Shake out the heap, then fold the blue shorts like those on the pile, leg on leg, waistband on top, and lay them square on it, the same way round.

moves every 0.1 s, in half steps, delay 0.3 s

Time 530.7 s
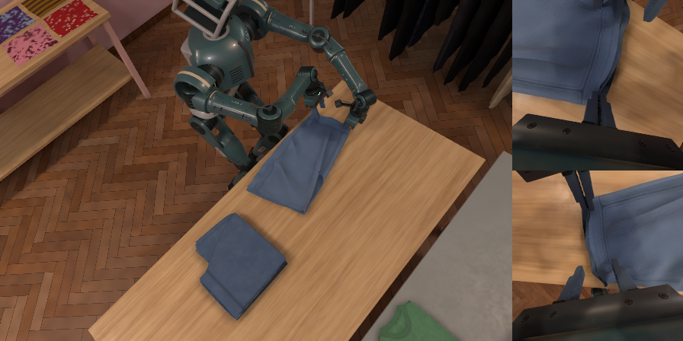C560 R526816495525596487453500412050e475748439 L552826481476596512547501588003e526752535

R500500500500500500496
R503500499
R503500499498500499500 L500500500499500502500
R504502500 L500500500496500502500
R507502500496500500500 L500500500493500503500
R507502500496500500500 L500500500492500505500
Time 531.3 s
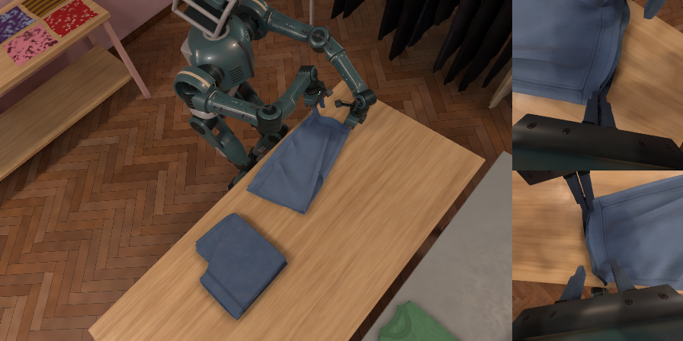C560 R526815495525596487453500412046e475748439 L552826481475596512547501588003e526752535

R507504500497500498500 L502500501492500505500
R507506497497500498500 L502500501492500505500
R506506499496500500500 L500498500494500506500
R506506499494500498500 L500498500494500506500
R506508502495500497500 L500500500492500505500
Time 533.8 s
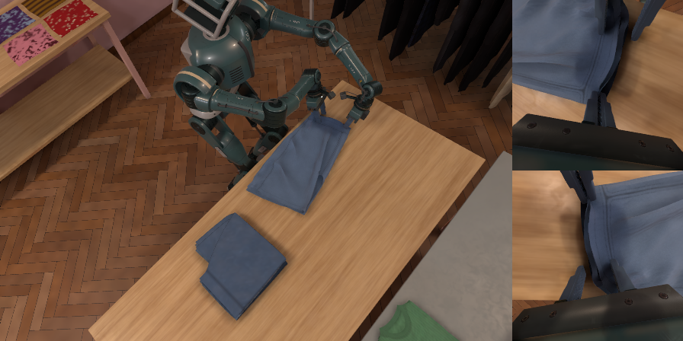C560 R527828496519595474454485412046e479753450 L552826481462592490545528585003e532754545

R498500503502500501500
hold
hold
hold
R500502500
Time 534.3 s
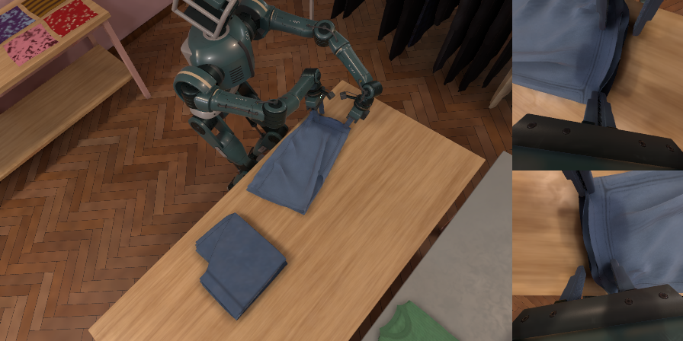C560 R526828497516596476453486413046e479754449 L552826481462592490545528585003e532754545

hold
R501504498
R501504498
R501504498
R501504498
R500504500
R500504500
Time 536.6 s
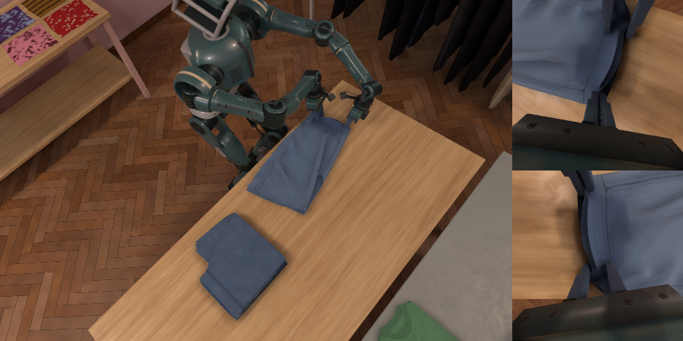C560 R526829497516596476454486413030e479755449 L552826481462592490545528585003e532754545

R500504500500500500495
hold
hold
R501504503
R501504503501500498495
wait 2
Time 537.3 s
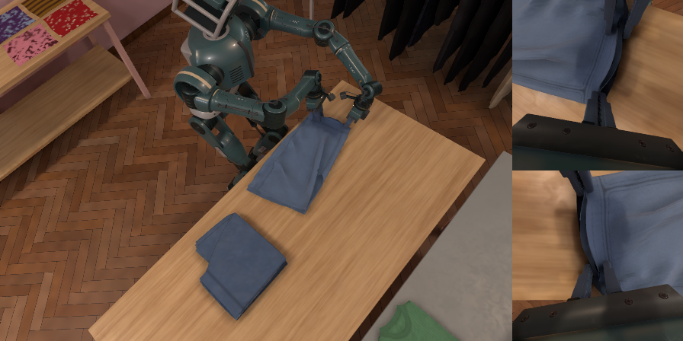C560 R526829496516596475453485413021e479755449 L552826481462592490545528585003e532754545

hold
R501506503502498501495
R501504503
hold
hold
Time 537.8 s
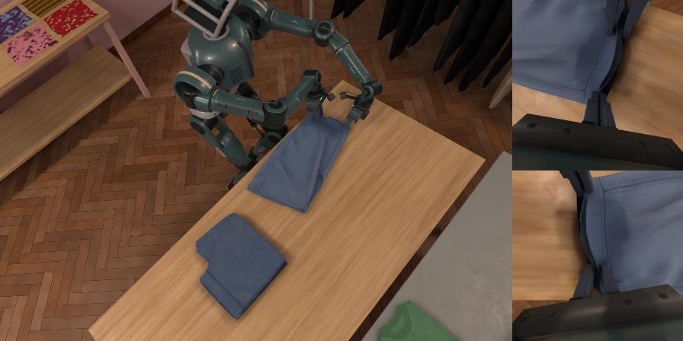C560 R526829496516595475453485413014e479755449 L552826481462592490545528585003e532754545

R499504502503500499495
hold
R501506503
hold
R500506504500500500497
R500504504500500500497
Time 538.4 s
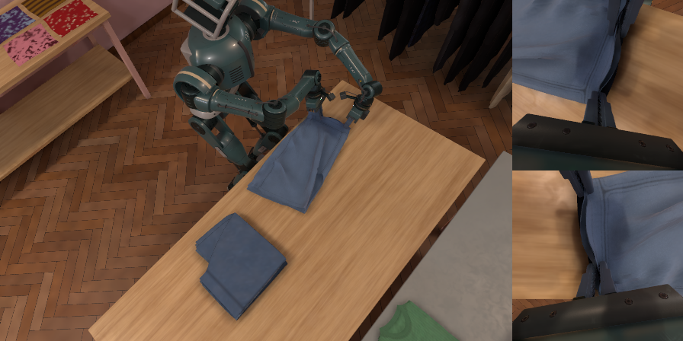C560 R526829496516596476454486413010e479754449 L552826481462592490545528585003e532754545

R501506503
hold
hold
R500504504
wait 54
R499498502 L499494497
R498490499 L498488496
R496480495504500500500 L497480493
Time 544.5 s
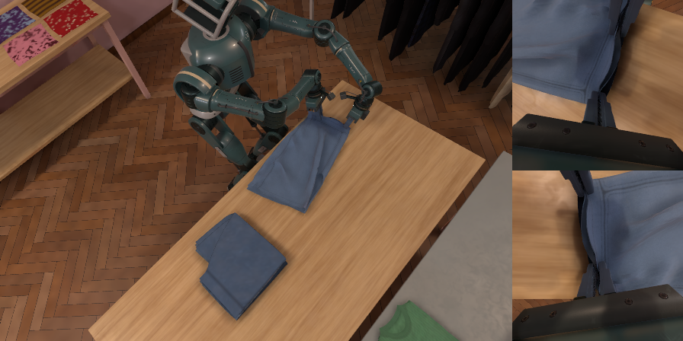C560 R526829496516595475453485413009e479754450 L552826481462592490545528585003e532754545

R494470494 L495472492
R494462491503500499500 L495466490
R495458490 L495462490
R495456490503500499500 L493462488498500499500
R493456488 L496460488
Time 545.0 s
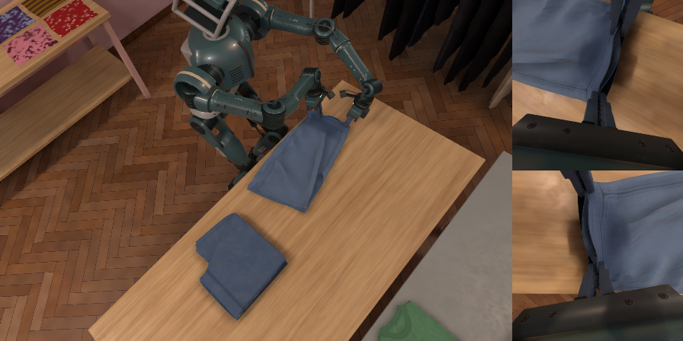C560 R525823495516596477453487413007e478752447 L551820479462592490545528585003e532751545

R493456488503500499500 L495460490
R494456487 L493462488
R495460490501500498500 L495466490501500498500
R495466492501500498500 L497470491e494474494
R497476493 L495478492e496482495
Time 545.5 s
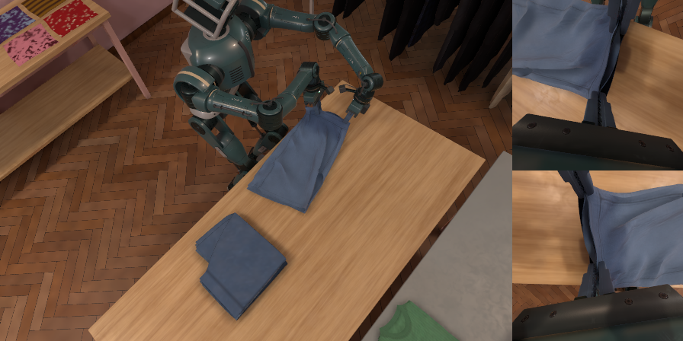C560 R524811492517596479453489412007e476745441 L550809476462592490545528585003e532745545

R498482496 L498484496
R498490499
L500498500
hold
hold
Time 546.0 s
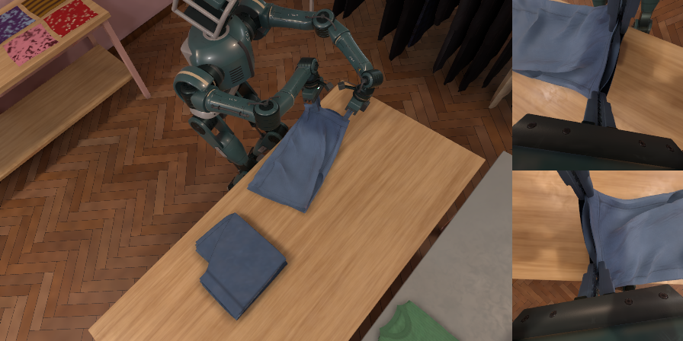C560 R523804490518596480453490412007e474740438 L549803474463592490545527585003e531741544

L500500500
R497494498501500498500 L497494498498498499500
R492488495502500497500 L493486493
R488478490503500495500 L488478490499500497500
R484470485503498495500 L483472486500500496500
R479464481502498494500 L480466483502498494500
R476460482502500494500 L477462480502498494500
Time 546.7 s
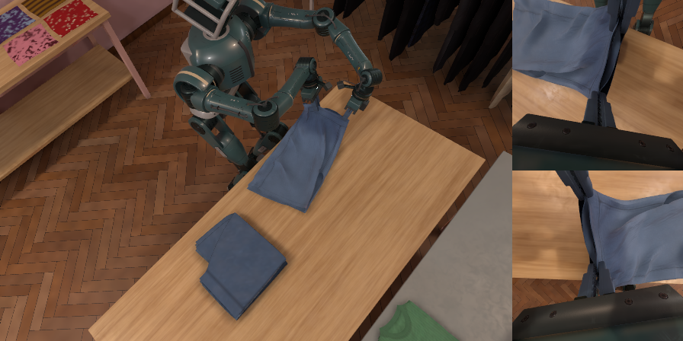C560 R521802489520596480453492412007e473739436 L547801474464593489545527585003e531739545

R474458481503500492500 L475460479500500496500
R475460479504500493500 L475460479500500496500
R479464481503500495500 L478464483500498496500
R481468485502500494500 L481468485500498496500
R486476489500500496500 L486476489
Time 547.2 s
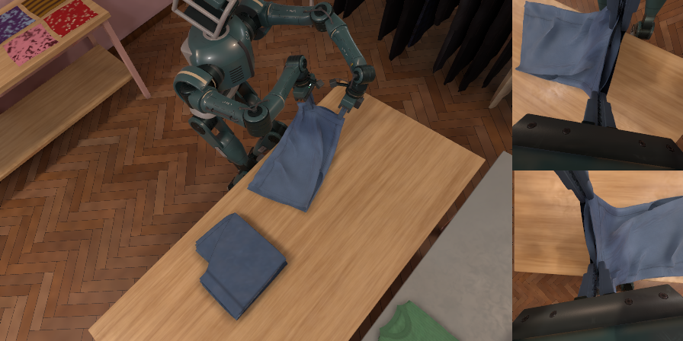C560 R515791484526595483454497411007e467734428 L541791468469595490545524586003e530732543

R491482492501500498500 L491486492501500498500
L496494495
hold
R500500500
hold
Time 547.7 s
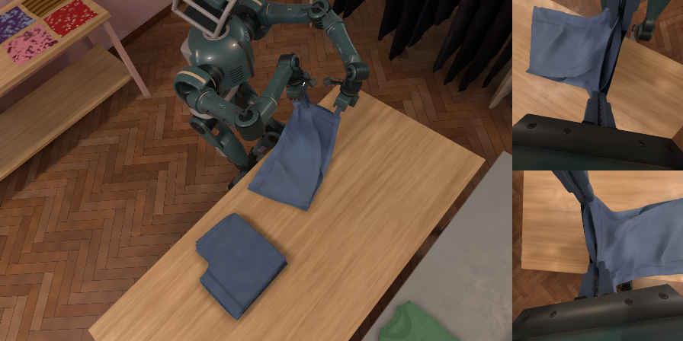C560 R511784480530594485454500411007e461730422 L537784465472596491545521587003e527728541

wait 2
B501498500
R500500500501500498500 B501494500
L500500500 B501490500
R498498499 B502486500
B502482500
B503479499
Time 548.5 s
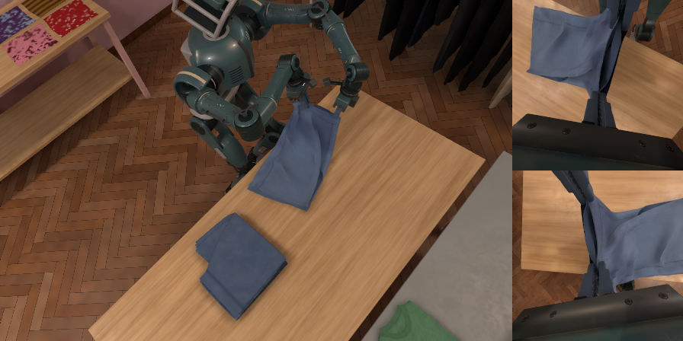C560 R511785479530594485454501411007e460730421 L537784464472596491545522587003e527727540

B503476499
B504473500
B504471500
B504468499
B504466499
